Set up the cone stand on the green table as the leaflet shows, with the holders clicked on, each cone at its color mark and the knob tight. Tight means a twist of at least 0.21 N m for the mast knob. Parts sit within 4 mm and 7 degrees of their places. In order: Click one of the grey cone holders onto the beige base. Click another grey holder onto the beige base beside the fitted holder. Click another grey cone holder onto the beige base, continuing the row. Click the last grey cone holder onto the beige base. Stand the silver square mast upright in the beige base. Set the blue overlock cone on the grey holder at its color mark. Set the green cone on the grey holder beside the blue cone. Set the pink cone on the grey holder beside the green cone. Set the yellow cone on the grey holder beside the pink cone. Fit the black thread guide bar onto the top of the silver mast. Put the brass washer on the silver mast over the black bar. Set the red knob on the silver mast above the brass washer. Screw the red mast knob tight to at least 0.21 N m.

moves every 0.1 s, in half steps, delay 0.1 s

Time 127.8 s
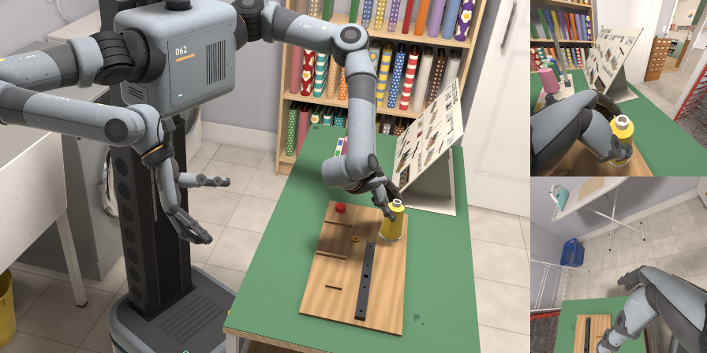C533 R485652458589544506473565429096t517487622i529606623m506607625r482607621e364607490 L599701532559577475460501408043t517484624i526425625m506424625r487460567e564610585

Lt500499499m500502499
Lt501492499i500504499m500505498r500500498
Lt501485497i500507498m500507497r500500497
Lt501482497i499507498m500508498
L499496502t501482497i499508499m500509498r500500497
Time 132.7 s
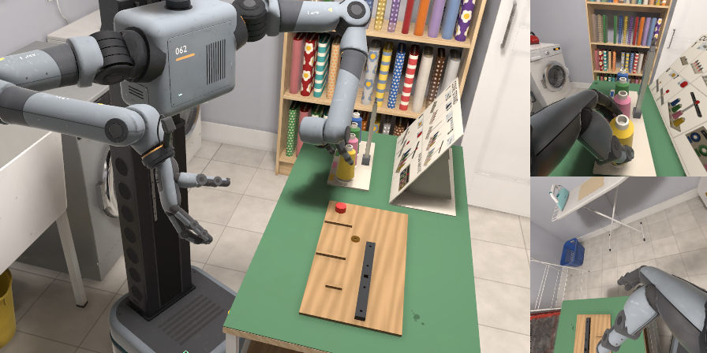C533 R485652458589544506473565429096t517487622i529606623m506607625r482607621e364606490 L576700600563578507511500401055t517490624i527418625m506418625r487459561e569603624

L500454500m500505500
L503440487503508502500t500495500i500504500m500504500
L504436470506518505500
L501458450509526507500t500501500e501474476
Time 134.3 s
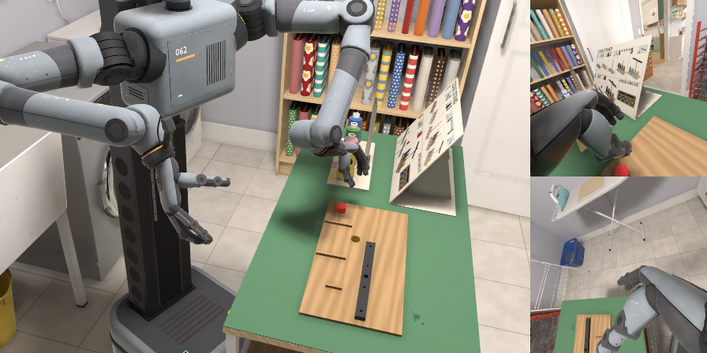C533 R485652458589544506473565429096t517487622i529606623m506607625r482607621e364607490 L577693556540591488436518425041t517481624i526425625m506425625r487460566e568597599

L502510430510536510500
L503512431510536510500
L502512433511534509500
L501510432511534509500
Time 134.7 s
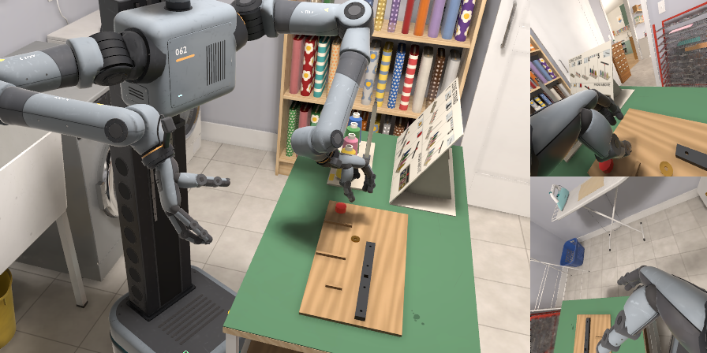C533 R485652458589544506473565429096t517487622i529606623m506607625r482607621e364607490 L577696540530595486418518446041t517481624i526425625m506425625r487460566e566597592

L502510430510536510500
L502512430511536512500
L502512430511534512500
L502512430510534510500
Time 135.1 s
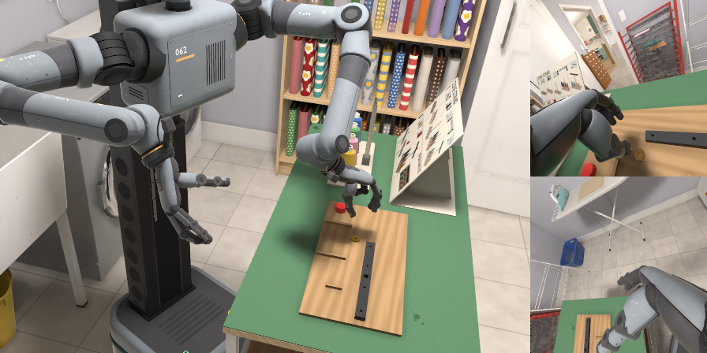C533 R485652458589544506473565429096t517487622i529606623m506607625r482607621e364607490 L577698525519598489406515471041t517481624i526425625m506425625r487460566e564598586

L502512430510536510500
L502510430510536510500
L502510430510534510500
L501512432510534510500
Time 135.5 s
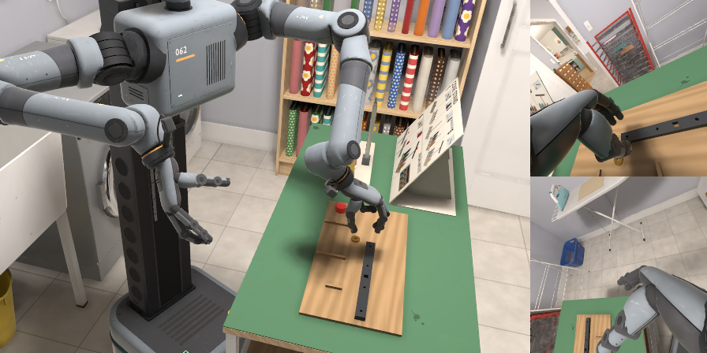C533 R485652458589544506473565429096t517487622i529606623m506607625r482607621e364607490 L577701510509599494400509498041t517481624i526425625m506425625r487460566e561600580

L501512434508532512500
L503510448507526508500
L502506466503518505500
L499504482
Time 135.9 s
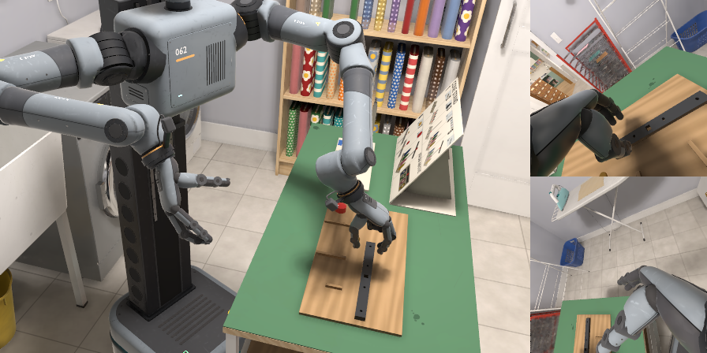C533 R485652458589544506473565429096t517487622i529606623m506607625r482607621e364607490 L577703496502600500402502521041t517481624i526425625m506425625r487460566e558605574

L501500493499502502500
L501500498500502500500
hold
hold
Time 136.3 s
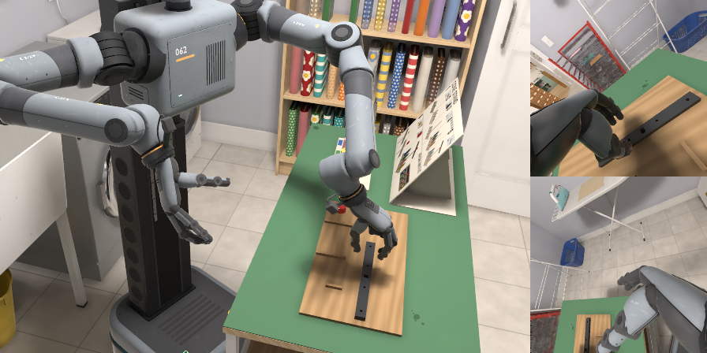C533 R485652458589544506473565429096t517487622i529606623m506607625r482607621e364607490 L577704494500600501403500525041t517481624i526425625m506425625r487460566e558606574

L497520490
L498540480
L496552476
L497554475500502497500t500497500i500503500m500503500
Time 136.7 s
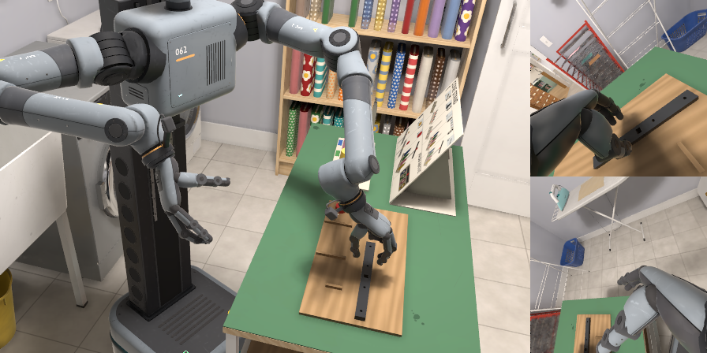C533 R485652458589544506473565429096t517487622i529606623m506607625r482607621e364607490 L577708492500600501403500525041t517481624i526425625m506425625r487460566e556610571

L498548480t500491500i499508500m500509500
L499534489498500499500t500488500i499512500m500512500
L498516496t500489500i499511500m500511500
Lt500495499i500503499m500502499
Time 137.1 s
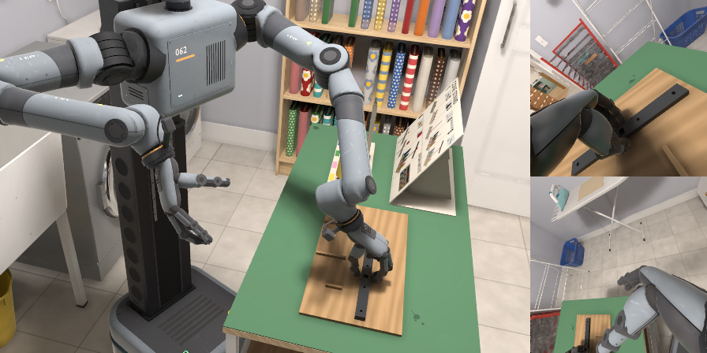C533 R485652458589544506473565429096t517487622i529606623m506607625r482607621e364607490 L577718487501600501403501526025t517474624i525432625m506433625r487460566e550619566

L500502500t501489496i500503498m500504497r500500497
Lt502481493i499507497m500507496
Li499508498m500508497r500500497
Lt502482495i499510498m500510497r500500497
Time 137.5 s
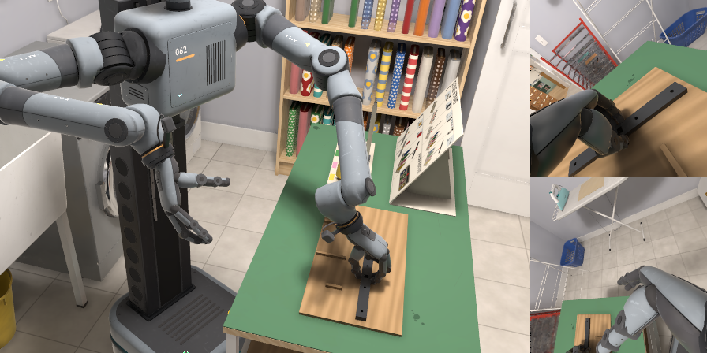C533 R485652458589544506473565429096t517487622i529606623m506607625r482607621e364607490 L576719487501600501403501526019t517470623i525434624m506435624r487460564e550619566

L500496500r500500497
L502476504i499510497r500500497
L503454512t502482494r500500497
L509438537
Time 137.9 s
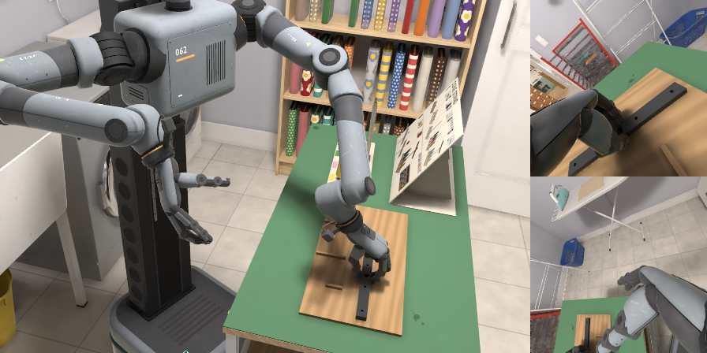C533 R485652458589544506473565429096t517487622i529606623m506607625r482607621e364607490 L577717488501600501403501526019t517470623i525435625m506435624r487460561e551618567

L514432562m500509496r500499498
L519436582
L521444593
L522450594r500499499
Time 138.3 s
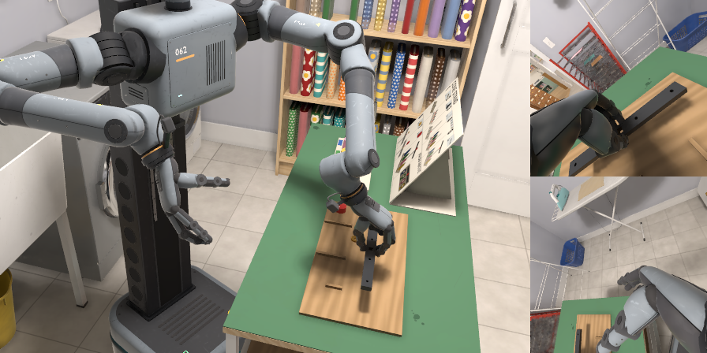C533 R485652458589544506473565429096t517487622i529606623m506607625r482607621e364607490 L579703499502600500403501526019t517470623i525435624m506436624r487459558e560603578

L522450594
L522448594502498501500
L523448597
L521448596
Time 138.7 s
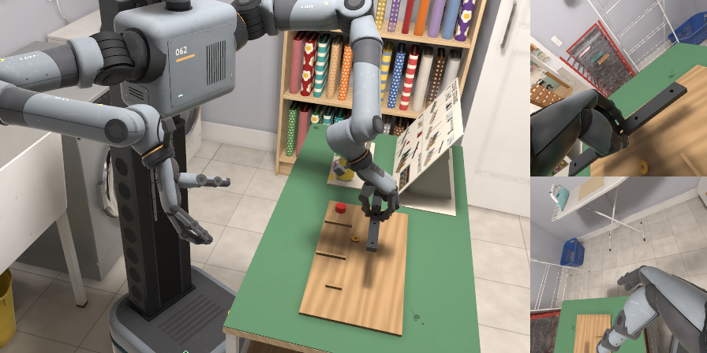C533 R485652458589544506473565429096t517487622i529606623m506607625r482607621e364607490 L584692520501600500403501526019t517470623i525435624m506436624r487458557e567591597

L522448594e496452599
L522448594502500501500
L522450594
L522450594
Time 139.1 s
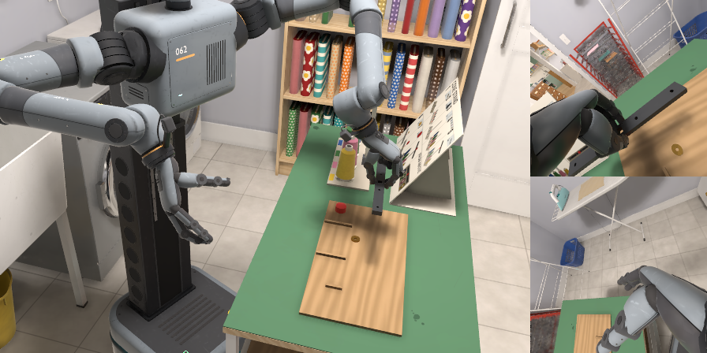C533 R485652458589544506473565429096t517487622i529606623m506607625r482607621e364607490 L589681540501600500403501525019t517470623i525435624m506436624r487458557e566581619

L522448594502500501500
L522448594
L524450593
L524450593
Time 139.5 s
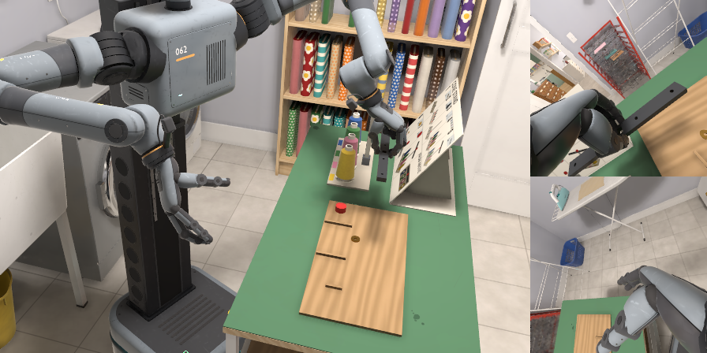C533 R485652458589544506473565429096t517487622i529606623m506607625r482607621e364607490 L593670561501600500403500525019t517470623i525435624m506436624r487458557e558578644

L522450594
L519450595500498503500
L515456596
L513464600e414548573
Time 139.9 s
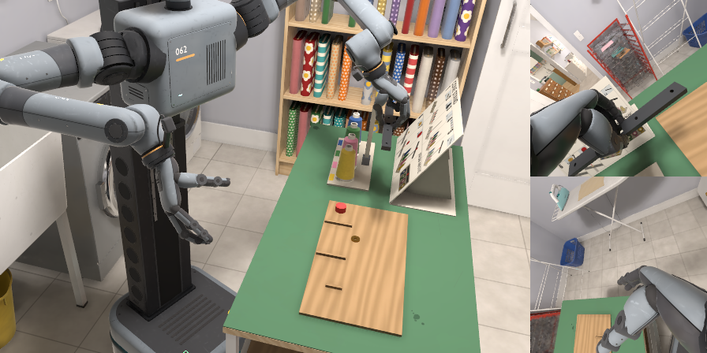C533 R485652458589544506473565429096t517487622i529606623m506607625r482607621e364607490 L598659582500600500403500525019t517470623i525435624m506436624r487458557e543584667

L508474603e409548563
L498484603
L492494606e402518540
L489496601e408492526
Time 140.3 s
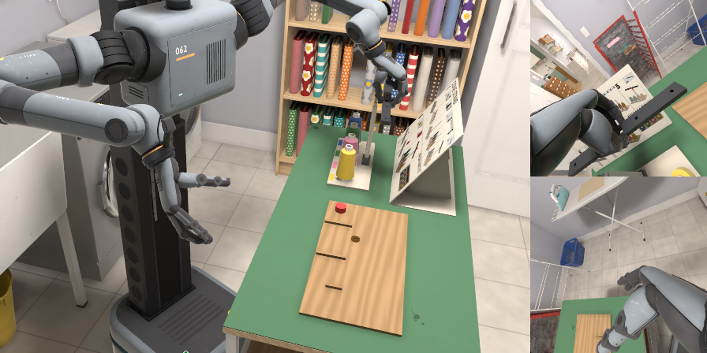C533 R485652458589544506473565429096t517487622i529606623m506607625r482607621e364606490 L599654604499600500403499524019t517470623i525435624m506436624r487458557e523593681

L489500591e423474513
L494510562e453470504
L497518533e482472496
L500516513e499480494
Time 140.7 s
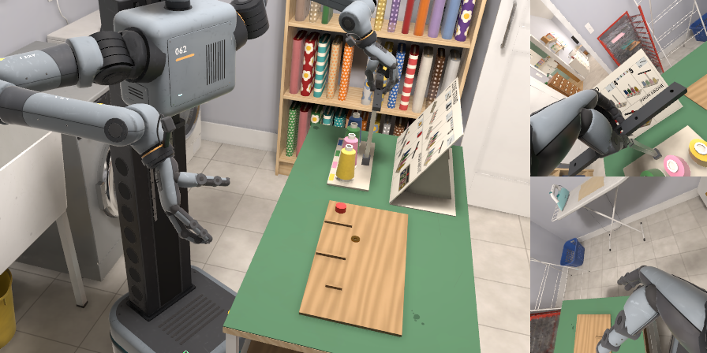C533 R484652458589544506473565429096t517487622i529606623m506607625r482607621e364606490 L597654623500600501403500524019t517470623i525435624m506436624r487458557e507590685

L502508504e504486495
Le502492497
hold
hold
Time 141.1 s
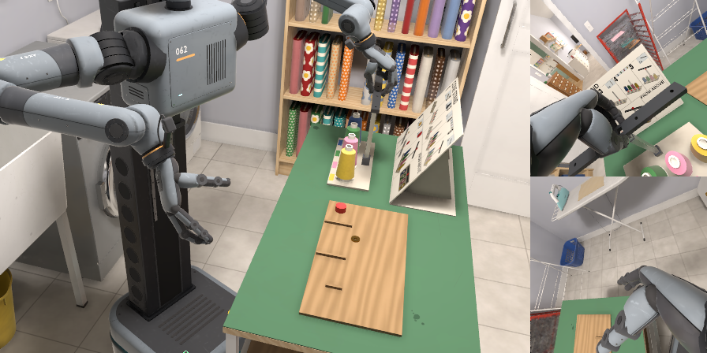C533 R485652458589544506473565429096t517487622i529606623m506607625r482607621e364607490 L597656625500600501403499524019t517470623i525435624m506436624r487458557e506586684

hold
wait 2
L500504503
L500508503500502497500e498490499
L500510503498502496500e497484498
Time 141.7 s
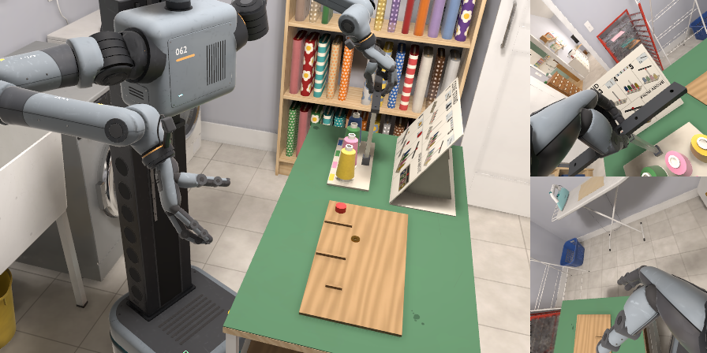C533 R485652458589544506473565429096t517487622i529606623m506607625r482607621e364607490 L597657625500600501403499524019t517470623i525435624m506436624r487458557e506586684

L500510503498502496500e497486498
L500510503e504490495
L500510500e507486495
L500510500e507486495
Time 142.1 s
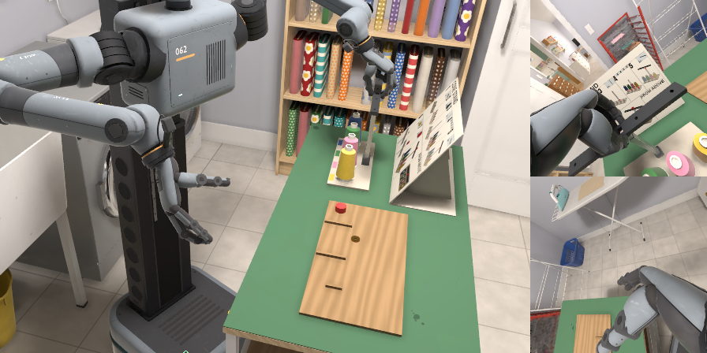C533 R485652458589544506473565429096t517487622i529606623m506607625r482607621e364606490 L597659626502600500403502526019t517470623i525435624m506436624r487458557e506583683

L500512500e505488497
L500512500
L500510500
L499510502
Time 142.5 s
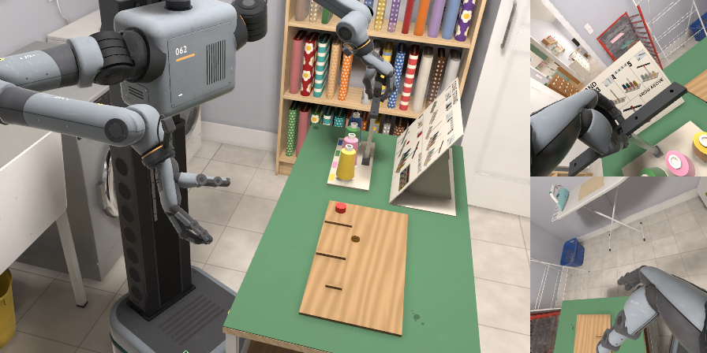C533 R485652458589544506473565429096t517487622i529606623m506607625r482607621e364606490 L598661626502600500403502526019t517470623i525435624m506436624r487458557e508581682

L500510500
L500510500
L500510500
L500510500
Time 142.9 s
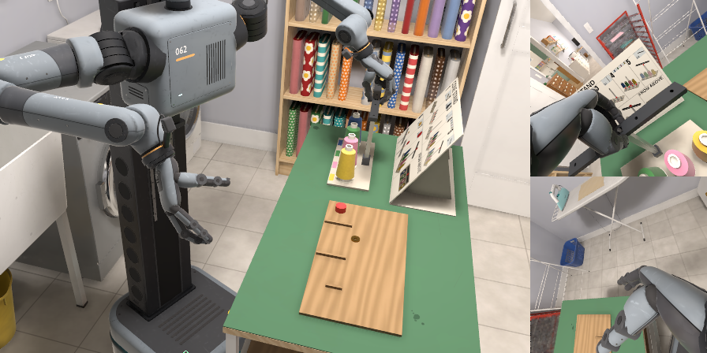C533 R485652458589544506473565429096t517487622i529606623m506607625r482607621e364606490 L598664626502600500403502526019t517470623i525435624m506436624r487458557e509581682

L500512500
L500512500
L500510500
L499498502
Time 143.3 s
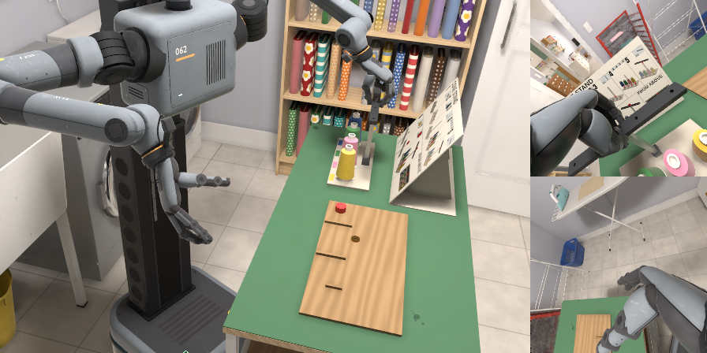C533 R485652458589544506473565429096t517487622i529606623m506607625r482607621e364606490 L598666626502600500403502526019t517470623i525435624m506436624r487458557e511581682

L499498502
hold
hold
hold
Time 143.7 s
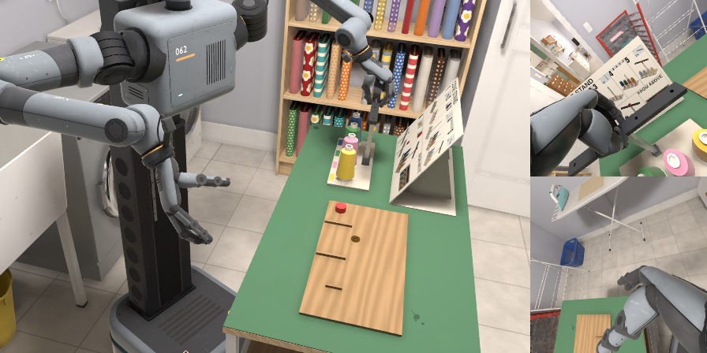C533 R485652458589544506473565429096t517487622i529606623m506607625r482607621e364607490 L598666626502600500403502526019t517471623i525435624m506436624r487458557e510581682

hold
Lt501489497i500505498m500505498
L500498500t500498500i500501500m500501500
Lt500501500i500499500m500499500
Lt500501500i500499500m500499500
